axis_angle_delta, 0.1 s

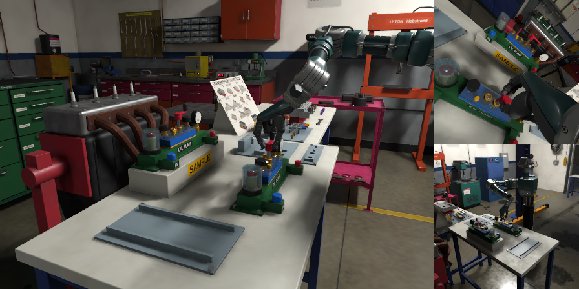R 564 -31 128, 0 0 -100, 96 -28 -1, 16, tips 15 32 124, 24 62 126, 6 62 126, -10 40 58, -21 40 53. Base. Camera 578 869 392, 15 -95 -28, -99 -15 -1

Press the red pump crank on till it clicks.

position: 0.0 0.0 0.0; gripper: 1.9; thumb: 0.0 -0.2 0.0; index: 0.0 0.3 0.0; middle: 0.0 0.2 0.0; ring: 0.0 -0.1 0.1; little: 0.0 -0.1 0.1
base: 0.0 0.0 0.0
